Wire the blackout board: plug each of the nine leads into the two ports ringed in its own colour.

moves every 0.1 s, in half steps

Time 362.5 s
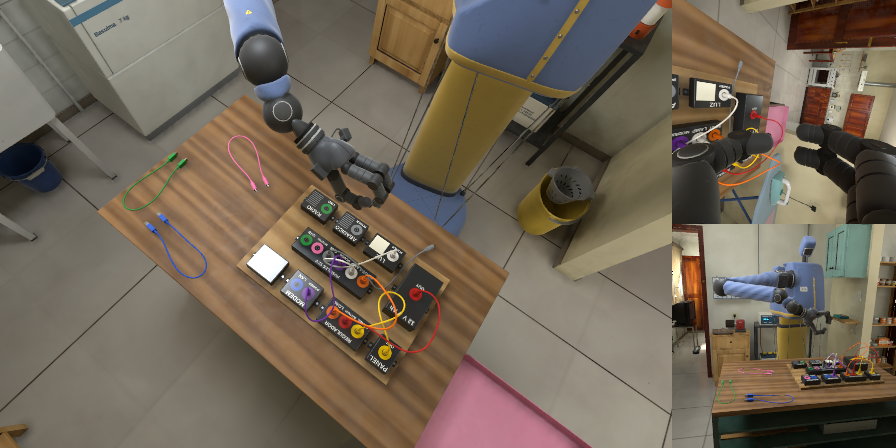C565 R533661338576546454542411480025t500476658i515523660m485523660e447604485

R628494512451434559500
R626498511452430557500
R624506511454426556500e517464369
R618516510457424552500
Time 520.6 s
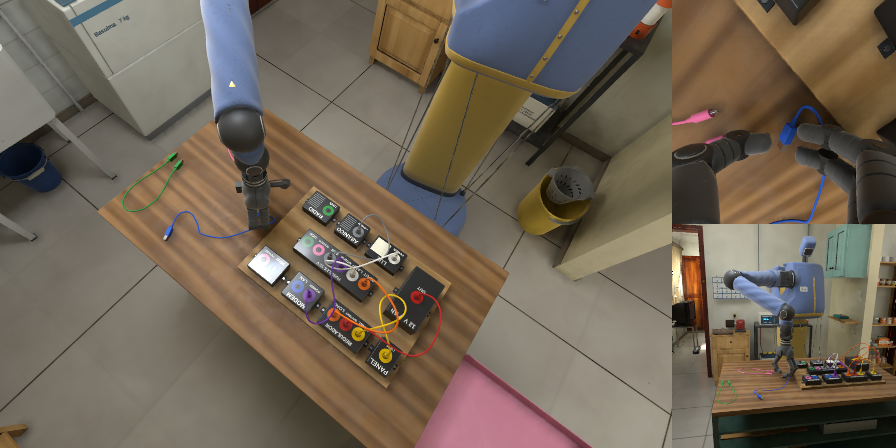C565 R461726363494600501511501401028t500474658i515524660m485524660e449592458

hold
R506494499500512502500
R511492496499524504500
R516496493501530506500
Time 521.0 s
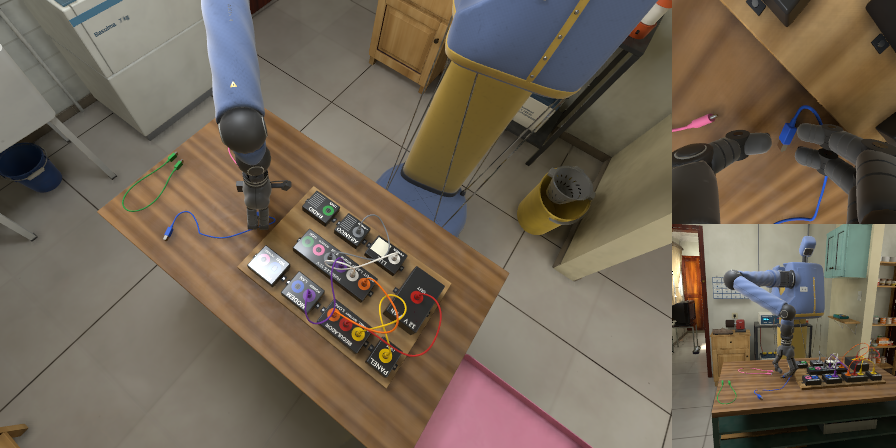C565 R462726363493600501505501400028t500474658i515524660m485524660e449593458

R518500493500534508500e505502475
R516504493498532508500
R513506495499528506500
R507510495
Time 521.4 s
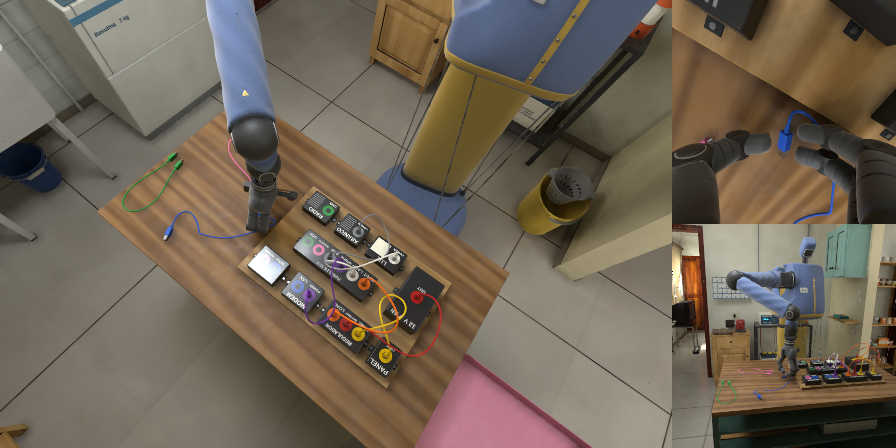C565 R464727361488599503479500402028t500474658i515524660m485524660e450594453

R503514495
R501512494500500500500
R503508496
R502506498
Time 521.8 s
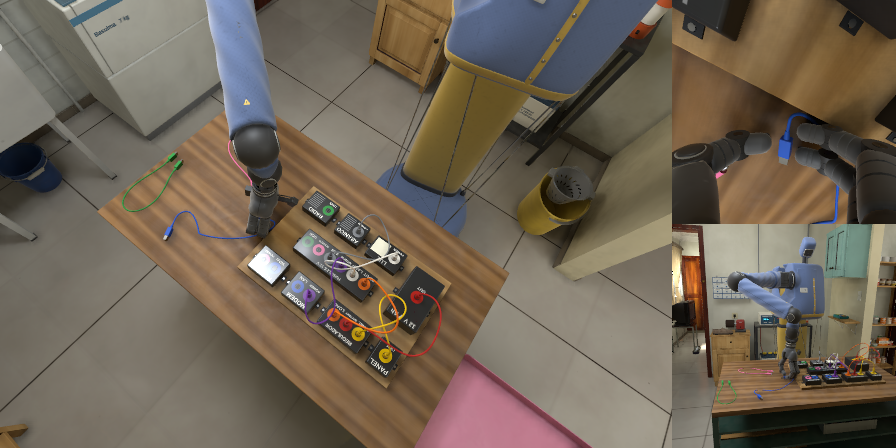C565 R464730360488599503477500403027t500474658i515524660m485524660e451595451

R502504500
hold
hold
Ri500502501
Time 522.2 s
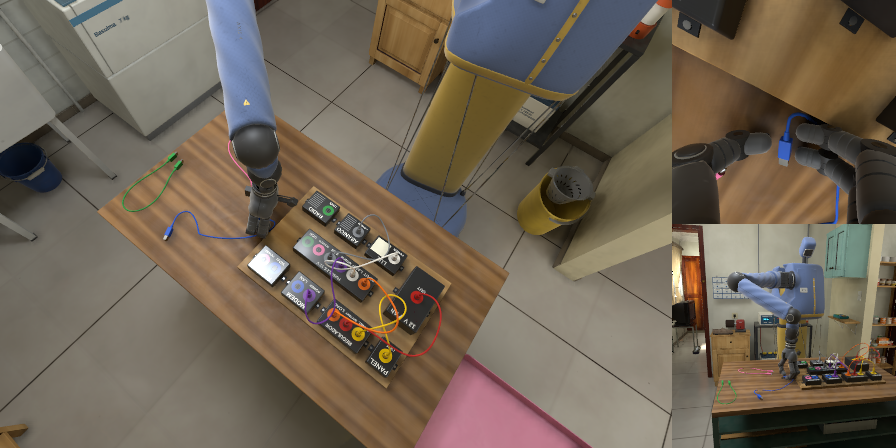C565 R464730360489599502477500403027t500474658i515523660m485524660e451596451

hold
Rt500504501i500497501m500496500
Rt500505501i500496501m500495500
Rm500495500
Rt500504500i500495500m500495500
